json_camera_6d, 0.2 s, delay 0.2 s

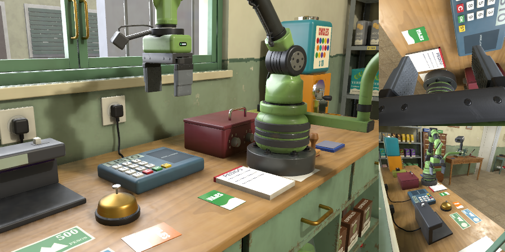R -45 -78 699, 0 97 23, -69 -16 71, 82. Camera 1107, 0 -98 -22
{"arm": {"position": [-0.045, -0.078, 0.699], "rotation": [-0.724, 0.159, -0.672, -0.690, -0.160, 0.706], "gripper": 0.082}}

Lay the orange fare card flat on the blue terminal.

{"arm": {"position": [-0.043, 0.011, 0.634], "rotation": [-0.744, 0.149, -0.651, -0.668, -0.156, 0.727], "gripper": 0.073}}
